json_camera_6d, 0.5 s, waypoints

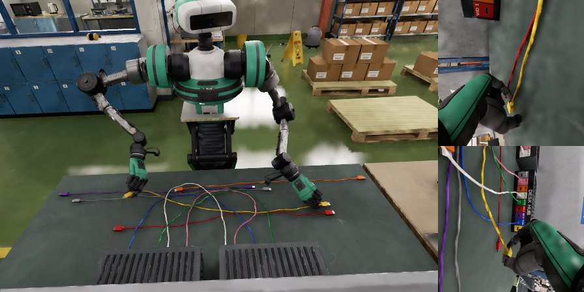R -356 188 966, -51 86 5, 66 42 -62, 7, tips 15 32 124, 16 63 126, 7 45 63, -10 44 55, -22 42 51. L 397 231 990, 73 50 46, -10 -59 80, 21, tips 15 -22 124, 15 -72 125, 6 -43 74, -10 -40 66, -21 -39 60. Base. Camera 795, -3 -81 -59
{"right": {"position": [-0.356, 0.188, 0.966], "rotation": [0.557, 0.285, 0.780, 0.657, 0.424, -0.624], "gripper": 0.007, "thumb": [0.015, 0.032, 0.124], "index": [0.016, 0.063, 0.126], "middle": [0.007, 0.045, 0.063], "ring": [-0.010, 0.044, 0.055], "little": [-0.022, 0.042, 0.051]}, "left": {"position": [0.397, 0.231, 0.990], "rotation": [-0.673, 0.636, 0.377, -0.103, -0.586, 0.804], "gripper": 0.021, "thumb": [0.015, -0.022, 0.124], "index": [0.015, -0.072, 0.125], "middle": [0.006, -0.043, 0.074], "ring": [-0.010, -0.040, 0.066], "little": [-0.021, -0.039, 0.060]}, "base": [0.000, 0.000, 0.000]}

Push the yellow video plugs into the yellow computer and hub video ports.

{"right": {"position": [-0.356, 0.188, 0.966], "rotation": [0.557, 0.284, 0.780, 0.657, 0.424, -0.624], "gripper": 0.000, "thumb": [0.017, 0.047, 0.120], "index": [0.018, 0.049, 0.121], "middle": [0.007, 0.044, 0.063], "ring": [-0.010, 0.043, 0.056], "little": [-0.021, 0.042, 0.051]}, "left": {"position": [0.397, 0.232, 0.987], "rotation": [-0.674, 0.619, 0.402, -0.060, -0.589, 0.806], "gripper": 0.021, "thumb": [0.015, -0.022, 0.124], "index": [0.015, -0.072, 0.126], "middle": [0.006, -0.043, 0.074], "ring": [-0.010, -0.040, 0.066], "little": [-0.021, -0.039, 0.060]}, "base": [0.000, 0.000, 0.000]}
